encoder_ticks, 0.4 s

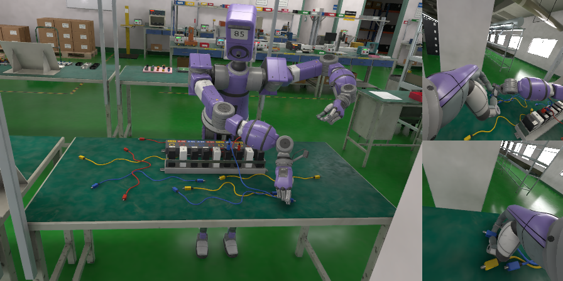R joints 97 -12 -89 46 33 -69 102, 638 136 7, 11 21 -97, 89 -45 0, 1, tips 17 34 106, 19 57 108, 7 45 63, -10 42 56. L joints 68 111 -53 117 -7 36 148, 408 306 264, 4 -77 -64, -98 10 -18, 8, tips 18 -30 107, 18 -64 108, 6 -43 74, -10 -40 66. Torso joints 412. Base. Camera 1601 -325 692, -91 13 -40, 11 99 7
3156,1914,1034,2576,2423,1263,3205,1,17,34,106,19,57,108,7,45,63,-10,42,56,2818,3316,1444,3374,1970,2462,3734,8,18,-30,107,18,-64,108,6,-43,74,-10,-40,66,412,0,0,2048

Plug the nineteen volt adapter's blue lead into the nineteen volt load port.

3229,2051,1047,2858,2469,1187,3186,0,20,52,96,22,39,96,7,45,63,-10,43,56,2819,3316,1445,3375,1970,2461,3734,8,18,-29,106,18,-64,108,6,-44,75,-10,-40,66,412,0,0,2048
